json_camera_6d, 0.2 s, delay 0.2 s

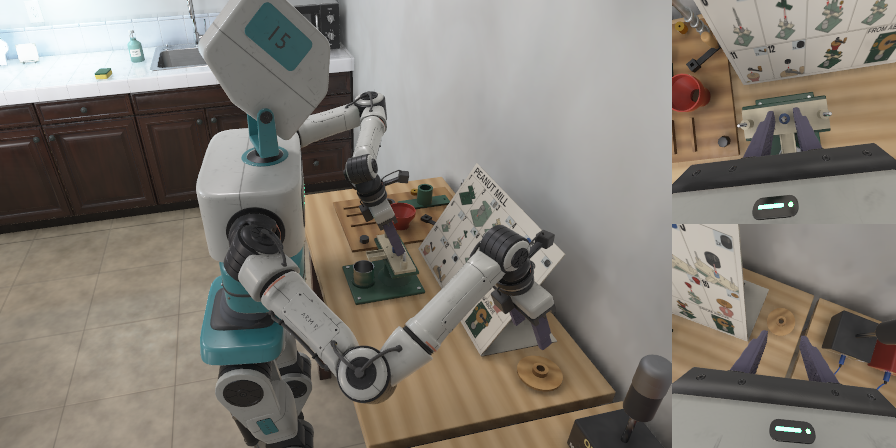R 377 205 1010, 41 64 65, 42 50 -76, 60. L 160 56 1367, 39 71 58, 21 55 -81, 34. Base. Camera 924, -3 -83 -56
{"right": {"position": [0.377, 0.205, 1.010], "rotation": [0.809, -0.583, 0.067, 0.421, 0.498, -0.758], "gripper": 0.060}, "left": {"position": [0.160, 0.056, 1.367], "rotation": [0.896, -0.440, -0.060, 0.214, 0.545, -0.811], "gripper": 0.034}, "base": [0.000, 0.000, 0.000]}

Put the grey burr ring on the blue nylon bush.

{"right": {"position": [0.377, 0.205, 1.010], "rotation": [0.809, -0.584, 0.067, 0.421, 0.498, -0.758], "gripper": 0.060}, "left": {"position": [0.159, 0.004, 1.359], "rotation": [0.890, -0.454, -0.029, 0.246, 0.533, -0.810], "gripper": 0.034}, "base": [0.000, 0.000, 0.000]}
